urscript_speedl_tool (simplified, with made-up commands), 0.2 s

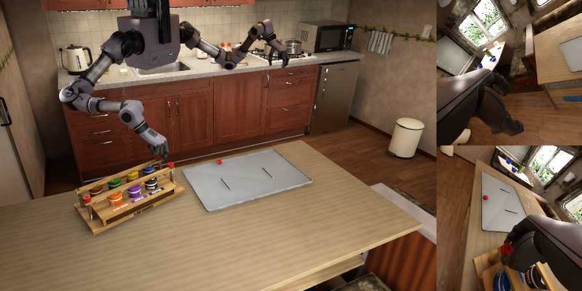R -258 710 1206, -1 100 0, 98 1 -19, 17, tips 15 31 124, 22 64 125, 5 62 124, -11 40 60, -27 38 55. L 345 459 1831, 0 100 0, -82 0 57, 66, tips 15 -6 125, 24 -88 125, 5 -87 126, -11 -40 66, -27 -38 59. Base. Camera 1673, 0 48 88, 100 -1 0

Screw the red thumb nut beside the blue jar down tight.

right: speedl(in_tool([-0.003, 0.001, 0.000, -0.01, 0.01, 1.95]), a=5)
right: rq_move(249)
right: set_thumb([0.001, -0.010, 0.005])
right: set_index([0.000, 0.000, 0.000])
right: set_middle([0.000, 0.005, 0.004])
right: set_ring([0.000, 0.005, -0.007])
right: set_little([0.000, 0.005, -0.009])
left: speedl(in_tool([0.000, 0.000, 0.000, 0.00, 0.00, 0.00]), a=5)
left: rq_move(79)
left: set_thumb([0.000, 0.000, 0.000])
left: set_index([0.000, 0.000, 0.000])
left: set_middle([0.000, 0.000, 0.000])
left: set_ring([0.000, 0.000, 0.000])
left: set_little([0.000, 0.000, 0.000])
set_base([0.000, 0.000, 0.00])
